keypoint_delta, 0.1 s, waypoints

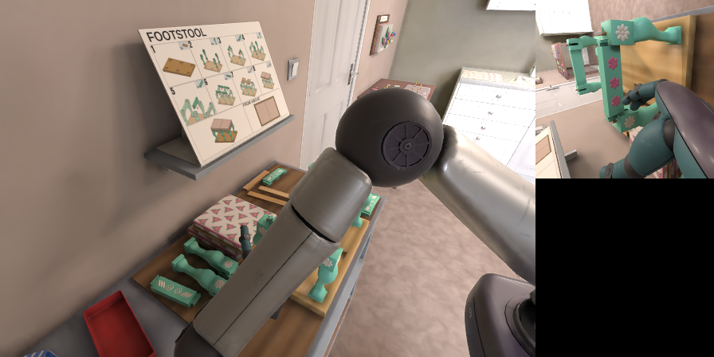R -8 416 394, -6 -22 97, 65 73 21, 86, tips 15 -4 124, 24 97 125, 7 97 125, -10 40 66, -21 39 59. Base. Camera 659, 1 55 84, 100 -1 0

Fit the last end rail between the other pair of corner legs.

R537469500428545480448499504t500500500i500500500m500500500r500501500l500500500 B500500500
